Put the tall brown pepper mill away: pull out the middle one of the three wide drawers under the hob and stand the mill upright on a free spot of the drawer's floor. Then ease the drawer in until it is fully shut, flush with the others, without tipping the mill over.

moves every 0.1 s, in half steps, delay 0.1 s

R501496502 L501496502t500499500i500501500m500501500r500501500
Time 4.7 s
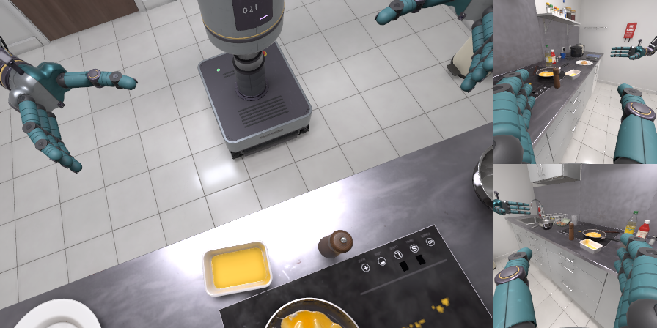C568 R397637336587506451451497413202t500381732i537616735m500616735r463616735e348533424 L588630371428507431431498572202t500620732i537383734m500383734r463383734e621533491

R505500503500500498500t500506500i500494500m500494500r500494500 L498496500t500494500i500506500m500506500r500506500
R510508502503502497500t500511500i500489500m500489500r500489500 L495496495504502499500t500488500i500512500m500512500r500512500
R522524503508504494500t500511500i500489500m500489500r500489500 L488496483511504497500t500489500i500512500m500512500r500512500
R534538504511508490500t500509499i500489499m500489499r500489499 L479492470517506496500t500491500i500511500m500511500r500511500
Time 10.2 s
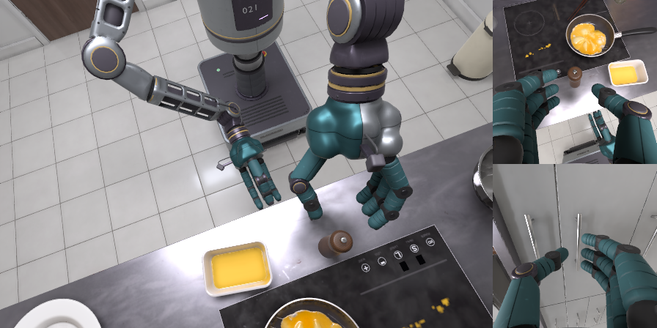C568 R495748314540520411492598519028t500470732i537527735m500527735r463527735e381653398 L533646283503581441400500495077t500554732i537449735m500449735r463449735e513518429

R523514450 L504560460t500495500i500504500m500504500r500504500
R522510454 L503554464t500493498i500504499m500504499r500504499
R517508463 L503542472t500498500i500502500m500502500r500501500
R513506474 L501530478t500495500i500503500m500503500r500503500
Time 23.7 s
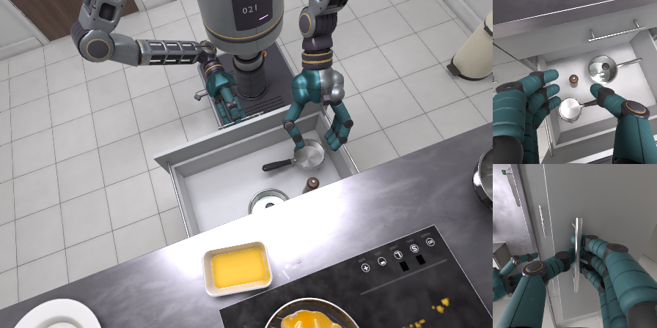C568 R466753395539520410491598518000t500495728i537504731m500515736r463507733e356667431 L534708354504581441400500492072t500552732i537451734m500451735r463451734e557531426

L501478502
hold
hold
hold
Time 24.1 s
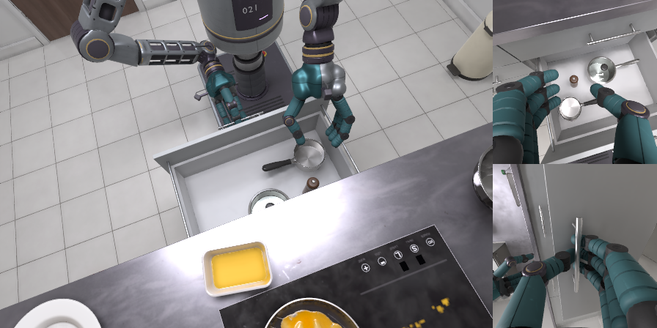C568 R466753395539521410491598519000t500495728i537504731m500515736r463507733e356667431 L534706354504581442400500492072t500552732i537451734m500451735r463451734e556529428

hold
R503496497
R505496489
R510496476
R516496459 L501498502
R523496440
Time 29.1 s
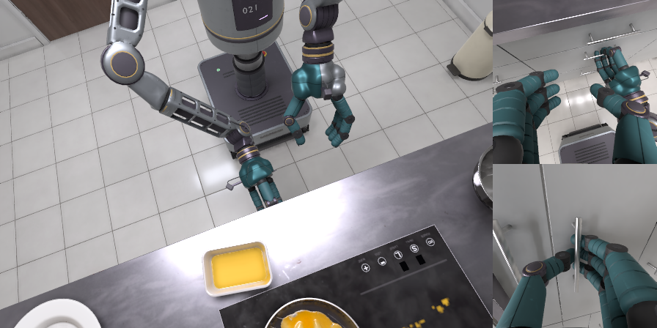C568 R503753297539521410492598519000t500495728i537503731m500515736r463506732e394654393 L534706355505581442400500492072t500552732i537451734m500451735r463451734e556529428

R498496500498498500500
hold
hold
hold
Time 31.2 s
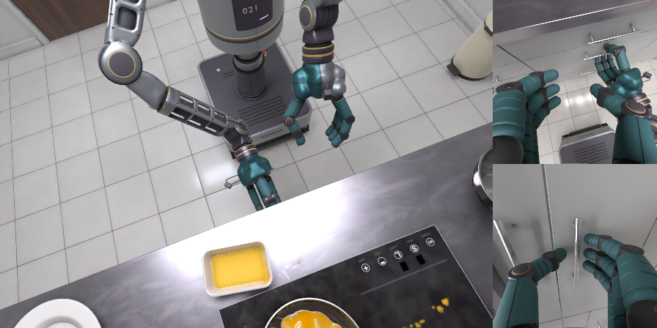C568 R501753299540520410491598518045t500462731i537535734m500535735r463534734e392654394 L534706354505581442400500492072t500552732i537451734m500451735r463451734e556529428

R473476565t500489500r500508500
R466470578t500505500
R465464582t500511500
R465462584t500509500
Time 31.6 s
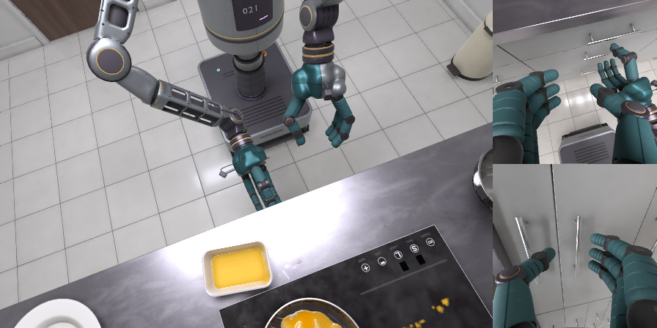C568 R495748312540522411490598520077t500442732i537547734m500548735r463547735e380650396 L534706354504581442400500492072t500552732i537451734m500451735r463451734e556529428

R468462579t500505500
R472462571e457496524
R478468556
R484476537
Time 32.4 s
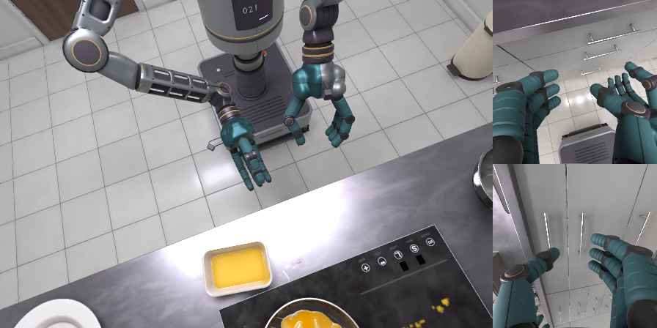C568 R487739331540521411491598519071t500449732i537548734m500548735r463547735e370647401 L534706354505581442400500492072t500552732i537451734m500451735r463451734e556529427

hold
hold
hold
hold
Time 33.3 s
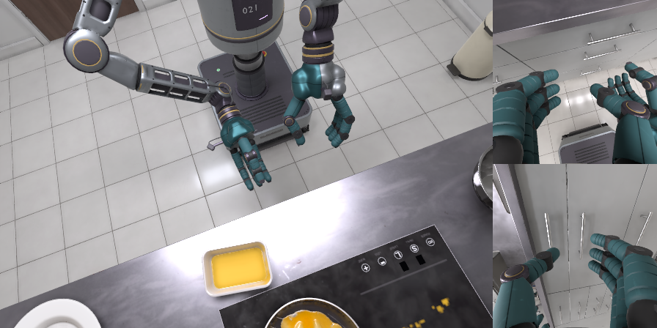C568 R487739331540521411491598518071t500449732i537548734m500548735r463547735e370647401 L534706354505581442400500492072t500552732i537451734m500451735r463451734e556529427

done
